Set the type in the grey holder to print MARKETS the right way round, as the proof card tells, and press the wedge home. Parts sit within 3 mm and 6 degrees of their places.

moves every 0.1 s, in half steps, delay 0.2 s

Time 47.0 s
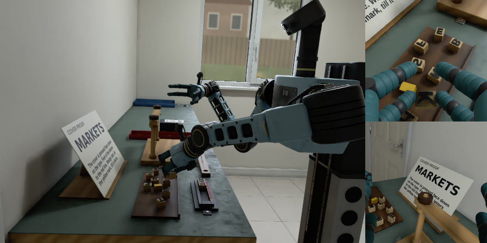C512 R500531553436507424424481562112t519434631i519566631m481566631r481434631e579585571 L498578459461562568587501550018t519517631i519483631m481481631r481518631e567519367

L597512511502556498500
L586514500502554500500m500504499
L567520487502550500500m500505499
L546524481502542500500
L528520481502528498500
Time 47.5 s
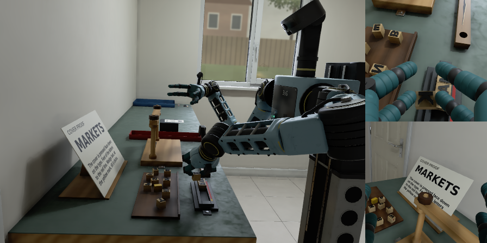C512 R500531553436507424424481562112t519434631i519566631m481566631r481434631e579585571 L517580462487562577599501517018t519517631i519483631m481481631r481518631e573524364

L515512488502516498500
Lr500495499
L504502500
Lm500505498
Lr500495498
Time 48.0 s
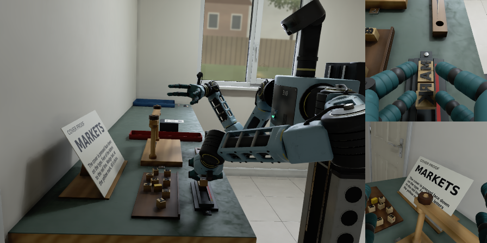C512 R500531553436507424424481562112t519434631i519566631m481566631r481434631e579585571 L520583459497561579600500504018t519517631i519483631m481482631r481518632e574526364

Lm500506498
hold
L502508500
L502520498500502500500
L502526498r500494498
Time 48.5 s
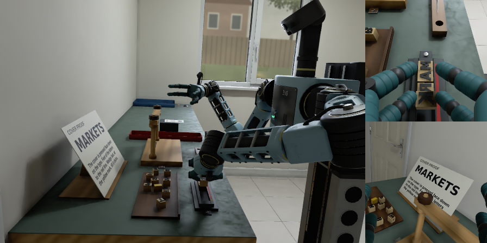C512 R500531553436507424424481562112t519434631i519566631m481566631r481434631e579585571 L520583459497561579600500504018t519517631i519483631m481482631r481518631e573526364

L500524498
L500522502
L500518504
L502516504m500507498
L502512504t500503500i500497500m500504499r500497499e492498503
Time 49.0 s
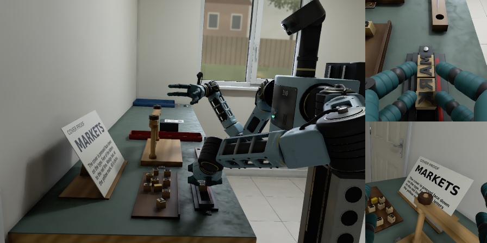C512 R500531553436507424424481562112t519434631i519566631m481566631r481434631e579585571 L520588459498561579600500503018t519517631i519483631m481482631r481518631e572528365

L502508504t500509500i500491500m500496499r500504499
Li500491500m500495499r500506499
Lt500506500m500494499r500506499
Lm500494500r500505500
Lm500496501
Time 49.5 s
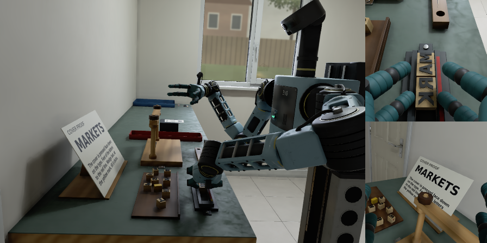C512 R500531553436507424424481562112t519434631i519566631m481566631r481434631e579585571 L520590460498561579600500503034t519525631i519475631m481478630r481522630e571528365

Lr500502501
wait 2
L502480500
L500458500500498502500
L490436497500488502500
L478426496500476500500t500499500i500501500m500501500r500499500
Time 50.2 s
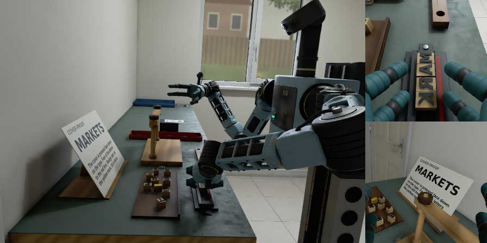C512 R500531553436507424424481562112t519434631i519566631m481566631r481434631e579585571 L520589460498561579600500503037t519526631i519473631m481474631r481526631e571528365

L468424497500464500500t500496499i500507498m500507498r500493498
L462428500500454500500t500499500i500501500m500501500r500499500
L460436504500450500500t500495499i500507498m500508498r500493498
L461442508502448500500t500500501i500499501m500499501r500501501
L463452512502448502500m500498501r500502501e494468505
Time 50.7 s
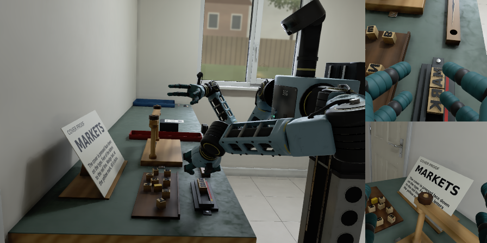C512 R500531553436507424424481562112t519434631i519566631m481566631r481434631e579585571 L515577459485562577598500519031t519524631i519477630m481477630r481523630e575523364

L463458516502448502500i500497501r500503501e485468508
L464466520502448502500t500501500
L464470524502448500500m500499500
L464478526500448500500
L465482528500448502500
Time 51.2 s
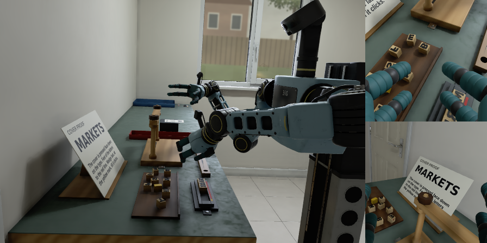C512 R500531553436507424424481562112t519434631i519566631m481566631r481434631e579585571 L506567462457562566584500554032t519524631i519476631m481476631r481524631e573517365

L463488530500446502500
L463492534502446502500
L463498536502446502500
L464504540502446502500
L466510542500446502500
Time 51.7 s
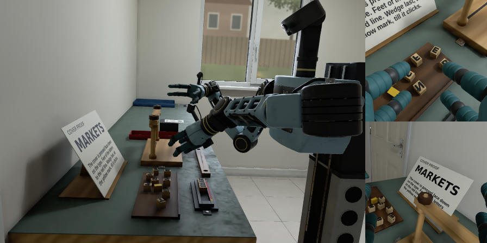C512 R500531553436507424424481562112t519434631i519566631m481566631r481434631e579585571 L499565466440562550564500577033t519525631i519476631m481475631r481524631e563516370

L466514544500446502500
L466518546500446502500
L466524546500446502500e419514612
L465528550500446502500
L465536552500446502500
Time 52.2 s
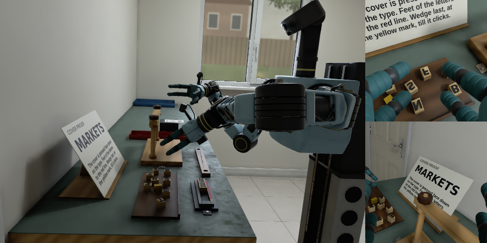C512 R500531554436507424424482562112t519434631i519566631m481566631r481434631e579585571 L490567475425562524530500595033t519525631i519475631m481475631r481524631e543519390

L465540554500448500500
L465546554500448500500
L465550554500448500500
L467554553500450500500
L472554545500458500500
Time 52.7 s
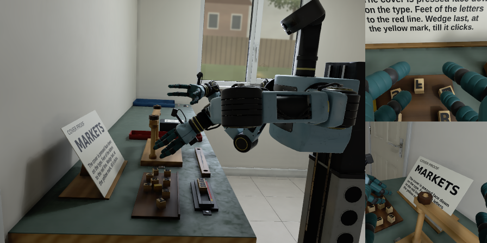C512 R500531554436507424424482562112t519434631i519566631m481566631r481434631e579585570 L482574484421561496495499600033t519525631i519475631m481475631r481524631e532525414

L481552534500468500500e499532591
L490538519e500516562
hold
hold
hold
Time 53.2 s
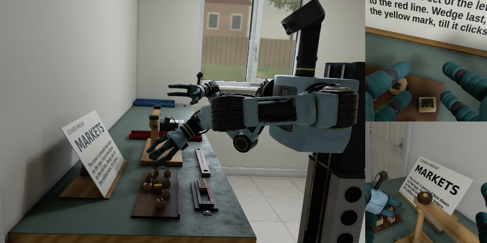C512 R500531554436507424424482562112t519434631i519566631m481566631r481434631e579585571 L477583492424561478471500596033t519525631i519475631m481475631r481524631e531530431

hold
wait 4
L502500496
hold
hold
hold
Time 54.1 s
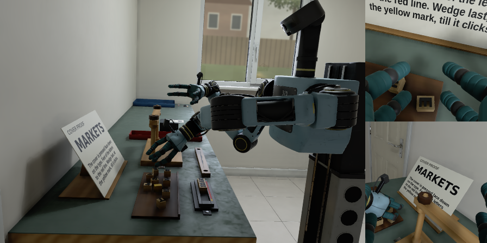C512 R500531554436507424424482562112t519434631i519566631m481566631r481434631e579585571 L477584492424561477471500596033t519525631i519475631m481475631r481524631e531530431

hold
L502514500500498498500
L502526500
L504536500
L504534500
L504524498
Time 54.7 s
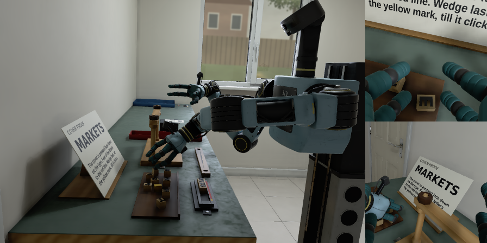C512 R500531554436507424424482562112t519434631i519566631m481566631r481434631e579585571 L477587492425561476470500595033t519525631i519475631m481475631r481524631e532532432

hold
hold
L502500498t500495500i500505500m500505500r500495500
hold
Lt500495500i500505500m500505500r500495500
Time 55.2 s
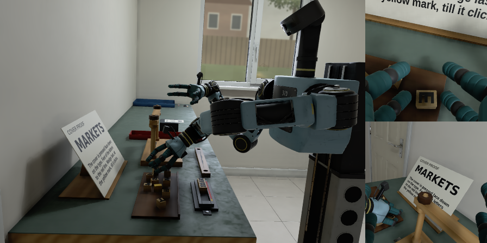C512 R500531554436507424424482562112t519434631i519566631m481566631r481434631e579585571 L477590492425562476470500595031t519524631i519476631m481476631r481524631e532533433

Lt500497499i500503499m500504499r500497499
Lt500491497i500513496m500514496r500487496
Lt500497499i500504499m500505499r500495499
Lt500493498i500511497m500512496r500488496
Lt500503501i500495502m500500501r500499500
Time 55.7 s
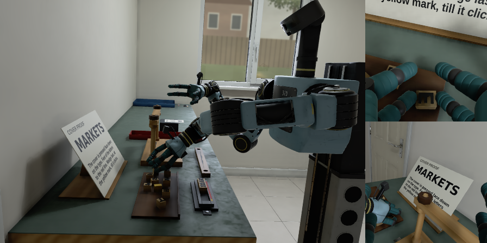C512 R500531554436507424424482562112t519434631i519566631m481566631r481434631e579585571 L477590492425562476470500595013t519515630i519486629m481482631r481518630e532533433

L502496498t500504501i500495502
L502480498t500505502m500501500r500499501
L502458496500502500500
L497436490500508500500
L490422479500518500500m500503499
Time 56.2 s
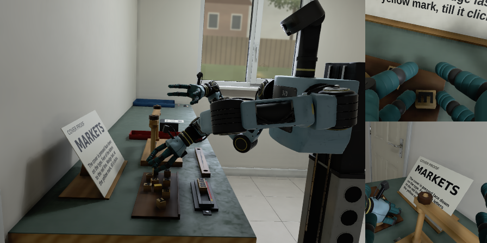C512 R500531554436507424424482562112t519434631i519566631m481566631r481434631e579585571 L477588492425562477470500596018t519518631i519483631m481481632r481519632e532532432

L485414465500532500500r500497499
L484412455500542500500
L487414451500548500500m500503499
L493418450500552500500r500497499
L501428454500552500500
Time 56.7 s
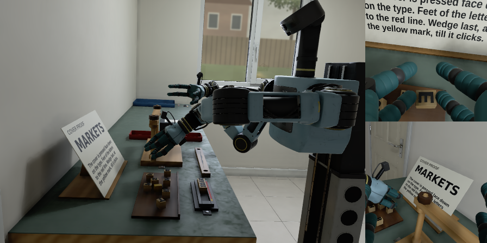C512 R500531554436507424424482562112t519434631i519566631m481566631r481434631e579585571 L475572486422562492490500600019t519518631i519483631m481481631r481519632e532522417

L508436455500554500500m500504499r500496499
L514444456500552500500
L520454458500554500500r500496498
L526462459500554500500
L533470463502554500500r500496498
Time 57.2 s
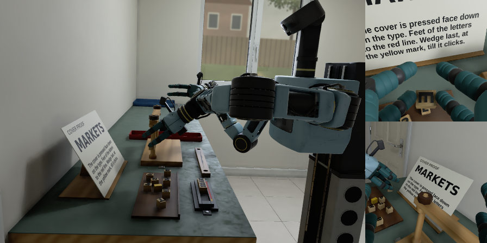C512 R500531554436507424424482562112t519434631i519566631m481566631r481434631e579585571 L476560478424562519525501597019t519518631i519483631m481482631r481519632e540516395

L541476464502554500500
L547486465502554500500m500505499r500495499
L553494467500554500500
L557504468500554500500
L563512470500552500500m500505498e567500443
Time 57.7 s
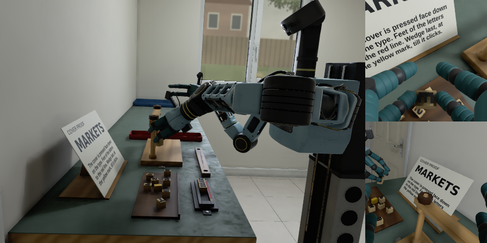C512 R500531554436507424424482562112t519434631i519566631m481566631r481434631e579585571 L482556472434562543555500584019t519518631i519483631m481482631r481518631e550515381

L570520471502552498500
L573528471502554498500
L579538470502554498500m500505498
L581546470502554500500r500494498
L585554470502554500500
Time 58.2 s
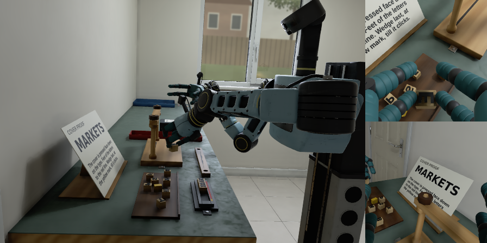C512 R500531554436507424424481562112t519434631i519566631m481566631r481434631e579585570 L497560466456562565583500556019t519518631i519483631m481482631r481518631e565516369

L587564469500554500500
L587570467500554498500
L581574464500552498500m500506499
L569574463502550498500
L551570465502540498500r500494499
